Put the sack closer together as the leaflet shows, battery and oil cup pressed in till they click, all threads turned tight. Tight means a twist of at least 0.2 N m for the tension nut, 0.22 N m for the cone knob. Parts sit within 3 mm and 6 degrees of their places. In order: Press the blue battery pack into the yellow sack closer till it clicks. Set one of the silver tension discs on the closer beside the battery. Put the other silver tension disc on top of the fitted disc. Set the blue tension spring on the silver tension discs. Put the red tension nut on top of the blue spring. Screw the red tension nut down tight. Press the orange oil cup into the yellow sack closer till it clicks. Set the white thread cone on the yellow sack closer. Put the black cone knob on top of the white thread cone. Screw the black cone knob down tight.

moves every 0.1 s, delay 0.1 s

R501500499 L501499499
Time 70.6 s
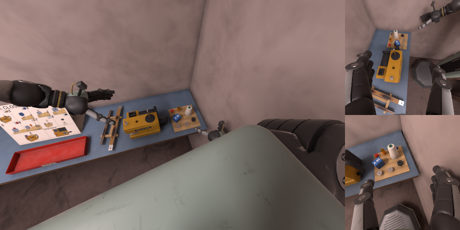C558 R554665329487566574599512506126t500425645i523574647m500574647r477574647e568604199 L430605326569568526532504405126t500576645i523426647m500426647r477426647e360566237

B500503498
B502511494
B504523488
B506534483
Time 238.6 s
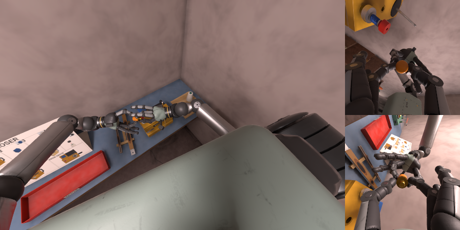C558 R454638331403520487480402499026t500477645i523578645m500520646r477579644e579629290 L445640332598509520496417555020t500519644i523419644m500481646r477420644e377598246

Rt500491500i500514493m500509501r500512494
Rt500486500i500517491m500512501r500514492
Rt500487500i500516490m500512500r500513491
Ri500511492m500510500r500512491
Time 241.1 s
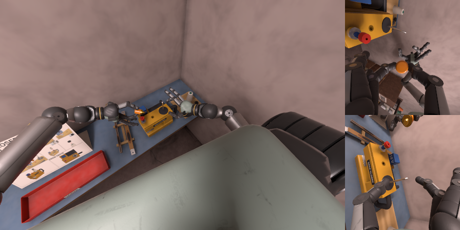C558 R496641354417539540488417555059t500461645i523603629m500537647r477602629e598624264 L450630338587538532528410532020t500519644i523422645m500481646r477422645e371592241

R522506531486524502500 L515497515512501523500
R521506531486525502500 L515502515511501523500
R520506531486525503500 L515507513510502523500
R519505531487524504500 L514510511509503523500
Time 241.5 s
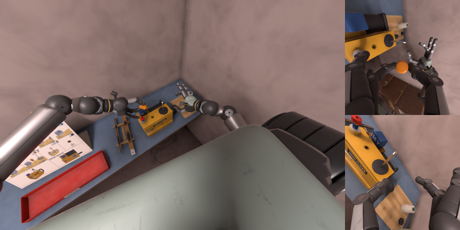C558 R506644368434548558514432572059t500461645i523603629m500537647r477602629e592627263 L456629346570559540558420516020t500519644i523422645m500481646r477422645e372587250

R519505531487524505500 L512514508508504524500
R518505531487524505500 L510518506507504524500
R518506532487525505500 L508521504506505524500
R518506533487525506500 L507523503505505524500
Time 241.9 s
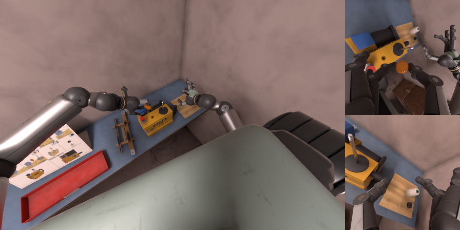C558 R515647382454557568546449573059t500461645i523603629m500537647r477602629e583631268 L461636350548575545583445503020t500519644i523422645m500481646r477422645e377584262

R517507534488525507500 L505523502504506524500
R517508534489525506500 L504523501503506523500
R517510534489525506500 L503523500502505520500
R517511534489525507500 L503523499501505518500
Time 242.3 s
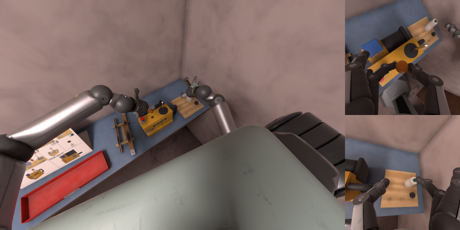C558 R523651398474567570575469558059t500461645i523603629m500537647r477602629e571634279 L463647352524585546597478492020t500519644i523422645m500481646r477422645e386582274

R517514533489525507500 L501520498500504514500
R516518533489525507500 L500514498500502509500
R515524531490525507500 L500509498500501504500
R513531527491524507500 L500506498
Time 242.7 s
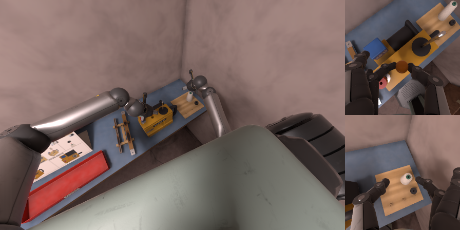C558 R531659413492577563595486529059t500461645i523603629m500537647r477602629e562632292 L463656352508588546599499486020t500519644i523422645m500481646r477422645e394582280

R509534520492522506500e493487531 L500504498
R505532512493519505500 L500502498
R503527505495514503500 L500501498
R500520500497509502500 Lt500461476m500554453
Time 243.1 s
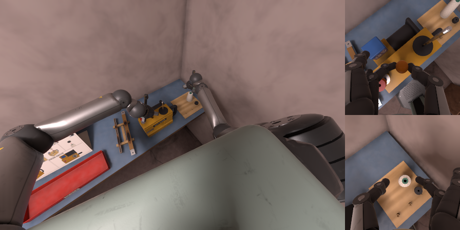C558 R535674422504585553600498497059t500461645i523603629m500537647r477602629e558628304 L463658351507589546599500485020t500519644i523422645m500481646r477422645e394583280

R500511498 L499500498
R500503499500501500500
hold
L500499499
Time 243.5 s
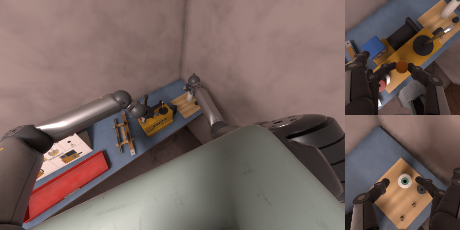C558 R536680423506587550599499488059t500461645i523603629m500537647r477602629e556627306 L463659351507589546599500485020t500519644i523422645m500481646r477422645e394583280

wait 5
R499498498
L498499498
hold
hold
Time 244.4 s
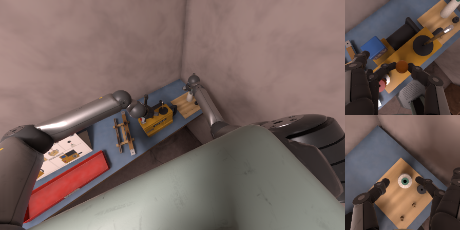C558 R535680423506587550599499489059t500461645i523603629m500537647r477602629e556627306 L463659351507589546599499485020t500519644i523422645m500481646r477422645e394583280

hold
L500500499501500501500
L500501499500500502500
L501503500500500503500
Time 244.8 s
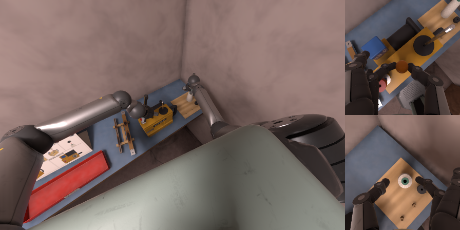C558 R535680423507587550599499489059t500461645i523603629m500537647r477602629e556627306 L463659351506588546599501485020t500519644i523422645m500481646r477422645e394583280

L501503501500500504500
L501504500500500504500
L500504499
R499498498 L500505498500500501500
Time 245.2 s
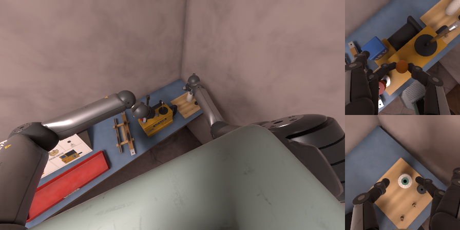C558 R535680423506587550599499489059t500461645i523603629m500537647r477602629e556627306 L463661352502589546599506485020t500519644i523422645m500481646r477422645e397583282

L499505498
L499505498
L498506498
L498505499
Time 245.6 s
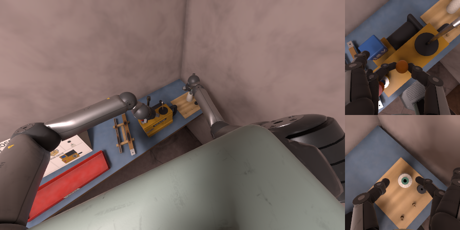C558 R535680423506587550599499488059t500461645i523603629m500537647r477602629e556627307 L463664352502589546599506485020t500519644i523422645m500481646r477422645e398584282

L498504499
hold
hold
Lt500462477m500554452
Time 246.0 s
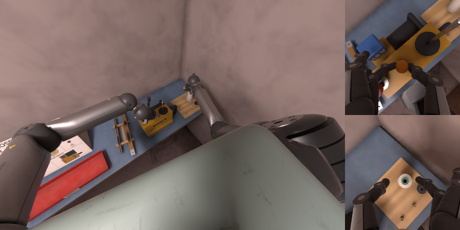C558 R535680423506587550599499489059t500461645i523603629m500537647r477602629e556627307 L463665352501589546599506485020t500519644i523422645m500481646r477421644e398585282

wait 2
L498502498
L498504498
L498506498
L498508498
L498510498
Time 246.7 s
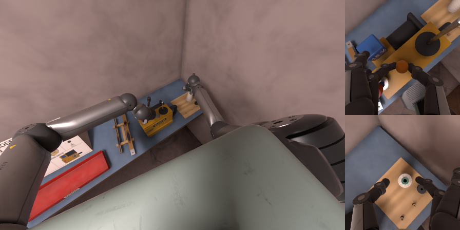C558 R535680423506587550599499489059t500461645i523603629m500537647r477602629e556627307 L463665353501589546599506485020t500519644i523422645m500481646r477420644e398585282

L498512498t500460474m500554456
L498512498
hold
L497512498
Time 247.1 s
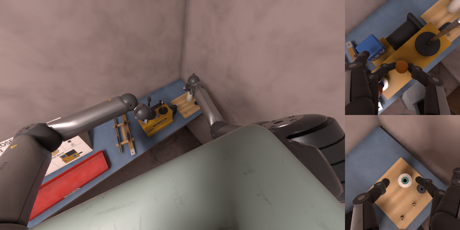C558 R535680423506587550599499489059t500461645i523603629m500537647r477602629e556627308 L463665353501589546599507485019t500518643i523422645m500481646r477419643e398585283

hold
hold
L497508498
L498504498
L499502499
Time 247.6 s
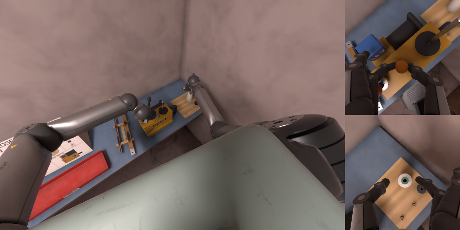C558 R535680423506587550599499489059t500461645i523603629m500537647r477602629e555627308 L463665353501589546599507484019t500518643i523422645m500481646r477418642e398585283

L499499499
L499498499
L500497499
Le499503498
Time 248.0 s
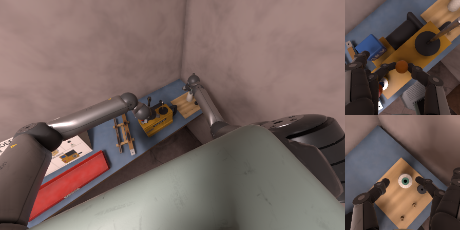C558 R535680423506587550599499489059t500461645i523603629m500537647r477602629e556627307 L464665352501589545599507484020t500518643i523422645m500481646r477419643e399585282

hold
hold
hold
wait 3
R501502498 L499498499t500478490m500534483r500502501
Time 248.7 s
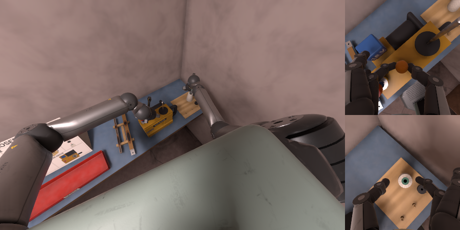C558 R535680422506587550599499489059t500461645i523603629m500537647r477602629e556627306 L464665352501589545599506485020t500518643i523422645m500481646r477419643e399586282

R502505498 L499499499t500499500m500501500r500500501
R502508497500501500500 Lt500501500m500500501r500500501
R503511497500501501500 L500499499m500500499r500501500
R503516498 Lt500500499m500500499
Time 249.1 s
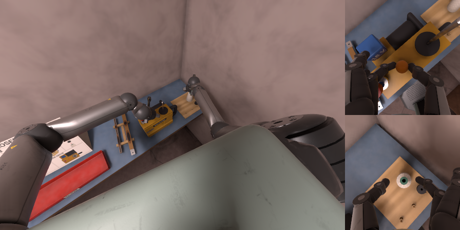C558 R536683422507587549599499488059t500461645i523603629m500537647r477602629e556627306 L464665352501589546599506485024t500521644i523422645m500479647r477416642e399585282

R502519498 Lm500500499
R500517499 Lt500504500i500498499m500496500r500499500
R500513499 L500498498t500508500i500488494m500493500r500491495
R500509498 L499493498t500509501i500483491r500486492
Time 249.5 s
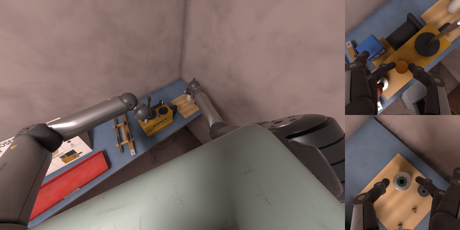C558 R537691422506587549599500488059t500461645i523603629m500537647r477602629e555627306 L464665352501589546599506485028t500523644i523421644m500477646r477417642e399586282

R500506498 L499485498t500506501i500486492m500496500r500485490
L498475499501497498500i500487491m500499500
L497468500501493496500i500491493r500492494
L491465503503484491500i500493494
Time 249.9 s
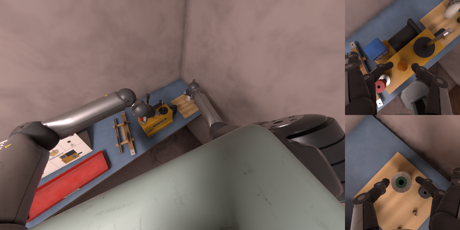C558 R537694422506587549599500488059t500461645i523603629m500537647r477602629e555627306 L463657353502588547599504488040t500529645i523403634m500472646r477402633e398583282

L486465506506474485500
L483468508507468482500i500498498r500499499
L483473509506468482500i500497497
L484476508507468481500
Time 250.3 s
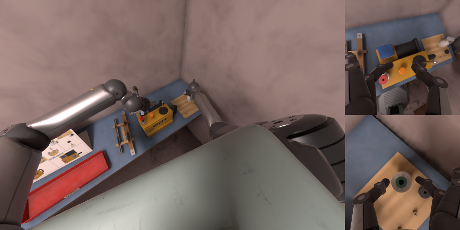C558 R537693422506587549599500488059t500461645i523603629m500537647r477602629e555627306 L457642356500584555595482527040t500530645i523400632m500472646r477398630e394581280

L484479506507468480500i500496496
L484482504507469479500
L485484504507469478500i500497498
L486487502507470477500
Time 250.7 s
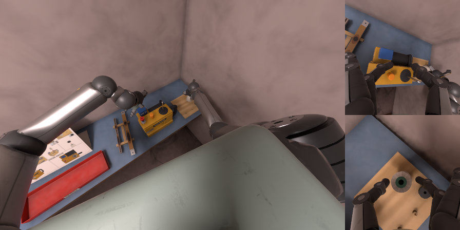C558 R537694422506587549599500488059t500461645i523603629m500537647r477602629e555627306 L450634360497578562562453562040t500530645i523400631m500472646r477397629e390584276

L486489501507470477500
L487492500506471477500
L488494499506472476500e499519486
L488496499507471476500e500521484
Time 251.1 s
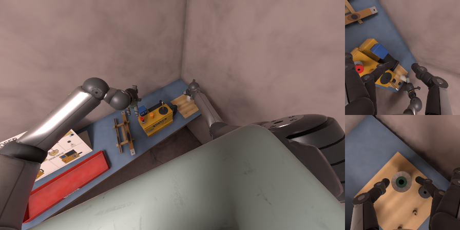C558 R537693422506587549599500488059t500461645i523603629m500537647r477602629e555627306 L445630361494573568509433574040t500530645i523398629m500472646r477397629e389589271

L488498498507471476500
L488499497506472476500
L488501496506472476500
L488502496507471476500
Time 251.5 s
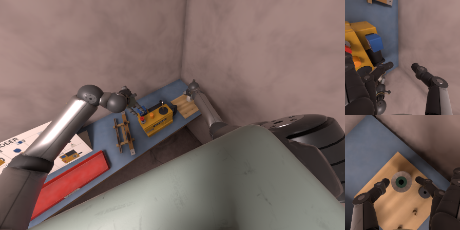C558 R537694422506587549599500488059t500461645i523603629m500537647r477602629e555627306 L439629361490570571454433559040t500530645i523398629m500472646r477397629e389598265

L488503495507471477500
L487504494506471478500
L486506492506470478500
L485507491506469479500
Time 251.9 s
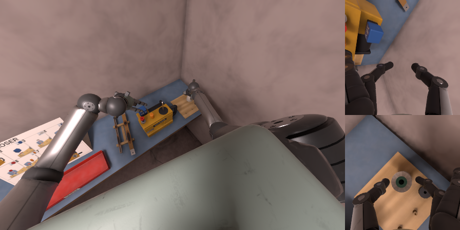C558 R537694422506587549599500488059t500461645i523603629m500537647r477602629e555627307 L433632359481568571414453522040t500530645i523398629m500472646r477397629e393608257

L484507490506469479500
L484507488505469480500
L482508486505468480500
L483510485505468480500
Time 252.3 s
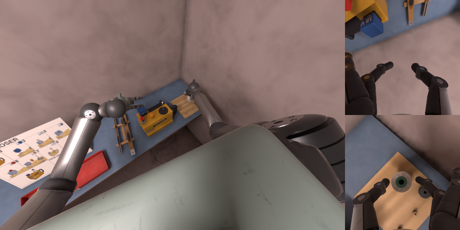C558 R537694422506587549599500488059t500461645i523603629m500537647r477602629e555627307 L426636355470570565405483474040t500530645i523398629m500472646r477397629e401619250

L482510484504468481500
L482509483504468481500
L483510482504468480500
L484510482504468480500
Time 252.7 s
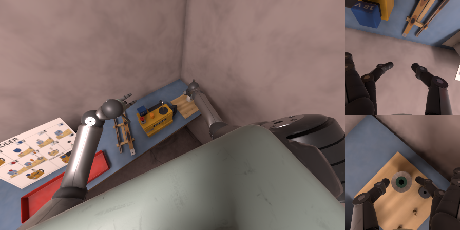C558 R537694422506587549599500488059t500461645i523603629m500537647r477602629e555627307 L418640348463577552429512431040t500530645i523398629m500472646r477397629e409626243

L485509483504469481500
L485509483505468481500
L485509483506468480500
L486508484507469481500
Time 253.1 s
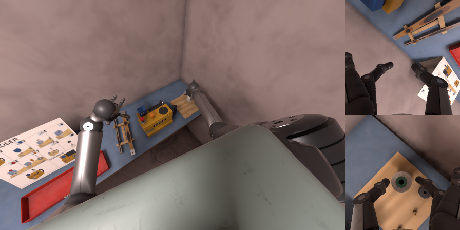C558 R537694422506587549599500488059t500461645i523603629m500537647r477602629e555627307 L411645340465585540476533409040t500530645i523398629m500472646r477397629e417631238

L487508485507468481500
L486508486507468481500
L486509486507469482500
L486508486508468482500
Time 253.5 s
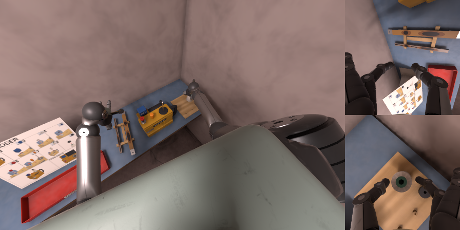C558 R537694422506587549599500488059t500461645i523603629m500537647r477602629e555627307 L405649334473590534532542415040t500530645i523398629m500472646r477397629e425634234

L486507486508468483500
L486508486508468483500
L486509486508467483500
L486510485508467483500
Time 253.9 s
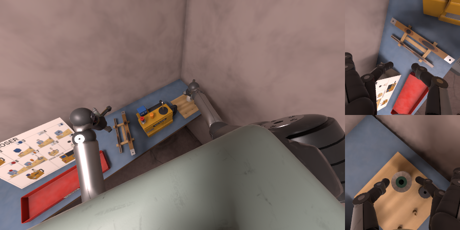C558 R537694422506587549599500488059t500461645i523603629m500537647r477602629e555627307 L399653329481592534578535448040t500530645i523398629m500472646r477397629e432636230

L486510484508467484500
L486511483508467485500
L486512482507469486500
L488511483505473488500
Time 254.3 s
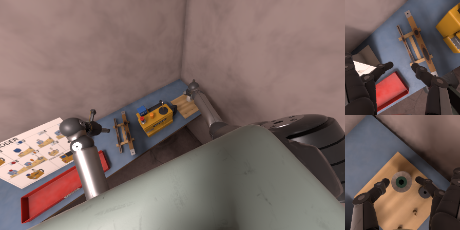C558 R537694422506587549599500488059t500461645i523603629m500537647r477602629e555627307 L393658322486592537599516498040t500530645i523398629m500472646r477397629e441637227

L490509486504478491500
L493507488503484494500
L495505490502489496500
L497502494501494498500
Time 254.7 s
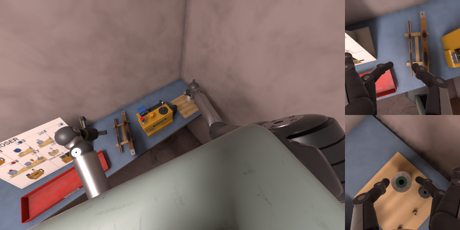C558 R537694422506587549599500488059t500461645i523603629m500537647r477602629e555627307 L389662316487591538596502528040t500530645i523398629m500472646r477397629e446637225

L499500498500498499500
hold
L500500499500500500500
hold
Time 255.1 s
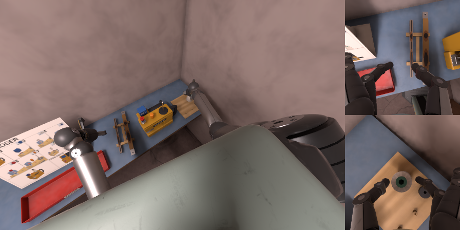C558 R537694422506587549599500488059t500461645i523603629m500537647r477602629e555627307 L389662316487592538595501532040t500530645i523398629m500472646r477397629e447637225

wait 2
Rt500503500m500496500
Rt500505500m500495500 L500499499
Rm500495500
Rt500505500m500495500
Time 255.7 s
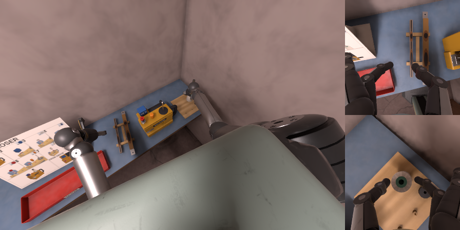C558 R537694422506587549599500488053t500464645i523603629m500534647r477602629e555627307 L389662316487591538595501532040t500530645i523398629m500472646r477397629e447637225

Rt500505500m500495500
Rt500505500m500495500
Rt500505500m500495500
Rt500502500m500496499
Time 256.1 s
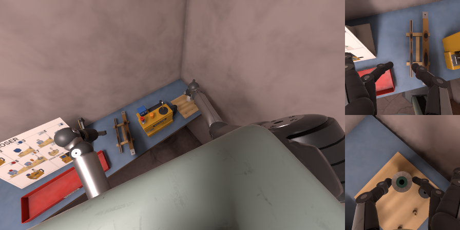C558 R537694422506587549599500488044t500468645i523603629m500530647r477602629e555627307 L389662316487591538595501532040t500530645i523398629m500472646r477397629e447637225

Rt500507498i500496503m500487496r500498502
Rt500513496i500494505m500479493r500495504
Rt500515496i500494505m500477493r500494505
Rt500516496i500494505m500477493r500494505
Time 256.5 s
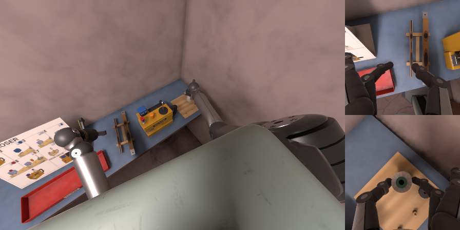C558 R537694422506587549599500488041t500469645i523599632m500528646r477599632e555627307 L389662316487591538595501532040t500530645i523398629m500472646r477397629e447637225

R499495498i500494505r500494505
R499488498i500493505r500493505e504499502
R500478499500499499500i500493504r500493504e506500501
R500467498501497498500i500493504r500493504e507501499
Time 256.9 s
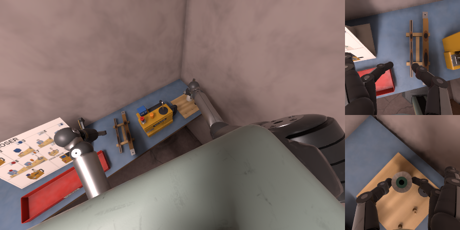C558 R537690422506587549599500488041t500469645i523591638m500528646r477592637e556627307 L389662316487591538595501532040t500530645i523398629m500472646r477397629e447637225

R497458496502494497500i500493504r500493504
R493451494502492495500i500493504r500493504
R487451489502491495500i500493504r500494503
R480453484502490495500i500494503r500494503
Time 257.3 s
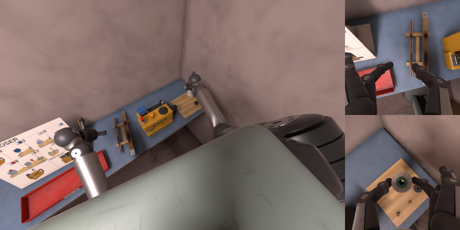C558 R535672420506585552600494497041t500469645i523583643m500528646r477584642e559628305 L389662316487591538595501532040t500530645i523398629m500472646r477397629e447637225

R472458478501489495500
R465464472500489496500
R461469466500488497500
R459473462500487498500i500499500r500498501
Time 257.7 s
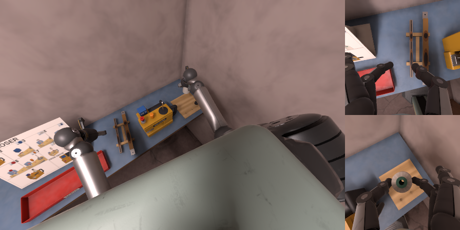C558 R522654410503584554598488514041t500469645i523579645m500528646r477579644e560629302 L389662316487591538595501532040t500530645i523398629m500472646r477397629e447637225

R459474460499487499500
R461474460498488500500
R462473459497488501500
R465472460497488502500e465506484
